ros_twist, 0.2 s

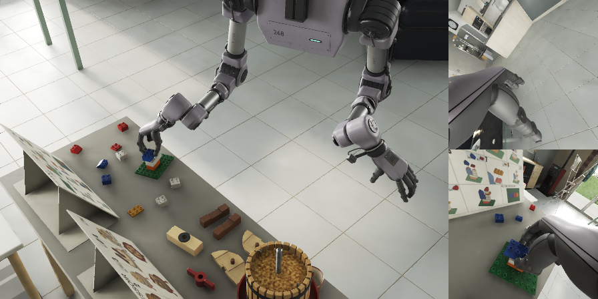R 376 -424 84, 21 3 -98, 12 -99 0, 26, tips 14 27 124, 22 68 125, 5 68 125, -12 43 56, -28 40 51. L 203 379 111, -18 7 -98, -23 -97 -3, 96, tips 15 12 123, 26 -105 124, 5 -106 125, -16 -106 122, -40 -102 103. Base. Camera 1364 515 1212, -64 -41 -65, -50 87 -5

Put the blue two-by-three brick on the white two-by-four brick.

right_twist: {linear: {x: -0.009, y: -0.014, z: -0.032}, angular: {x: 0.00, y: -0.01, z: -0.05}}
right_gripper: {position: 0.011}
right_thumb: {thumb_x: 0.000, thumb_y: 0.000, thumb_z: 0.000}
right_index: {index_x: 0.000, index_y: 0.000, index_z: 0.000}
right_middle: {middle_x: 0.000, middle_y: 0.000, middle_z: 0.000}
right_ring: {ring_x: 0.000, ring_y: 0.000, ring_z: 0.000}
right_little: {little_x: 0.000, little_y: 0.000, little_z: 0.000}
left_twist: {linear: {x: 0.000, y: 0.000, z: 0.000}, angular: {x: 0.00, y: 0.00, z: 0.00}}
left_gripper: {position: 0.096}
left_thumb: {thumb_x: 0.000, thumb_y: 0.000, thumb_z: 0.000}
left_index: {index_x: 0.000, index_y: 0.000, index_z: 0.000}
left_middle: {middle_x: 0.000, middle_y: 0.000, middle_z: 0.000}
left_ring: {ring_x: 0.000, ring_y: 0.000, ring_z: 0.000}
left_little: {little_x: 0.000, little_y: 0.000, little_z: 0.000}
cmd_vel: {linear: {x: 0.000, y: 0.000}, angular: {z: 0.00}}
